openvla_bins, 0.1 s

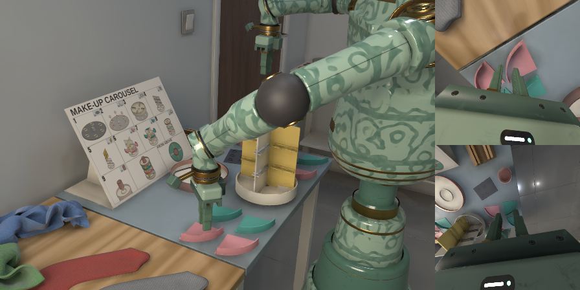R 166 -259 1525, -4 91 41, 51 -34 79, 24. L -31 189 1087, -3 92 39, -31 -38 87, 20. Base. Camera 1440, 3 -92 -40

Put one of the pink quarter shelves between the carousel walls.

128 128 128 128 128 128 57 128 132 129 128 128 128 47 128 128 128
